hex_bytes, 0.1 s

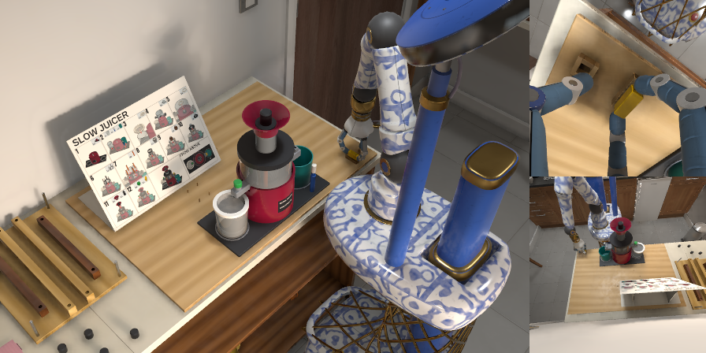R 299 1390 1471, 0 100 0, -65 0 -76, 44, tips 0 -36 146, 24 13 147, -24 13 147. Base. Camera 1433, 0 72 70, 100 0 0

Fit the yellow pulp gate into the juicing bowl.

800800800800800800CD48008008007EF7F77F68117F97F3800800800
